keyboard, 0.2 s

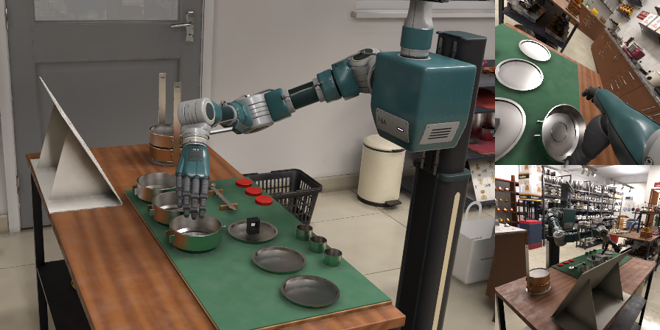R -77 627 1427, 0 100 -4, 5 -4 -100, 96, tips 15 -29 113, 21 122 113, 4 123 115, -13 123 111, -28 118 91. Base. Camera 737, 2 34 94, 100 -5 0

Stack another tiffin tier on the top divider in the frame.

> d1 f14 s3
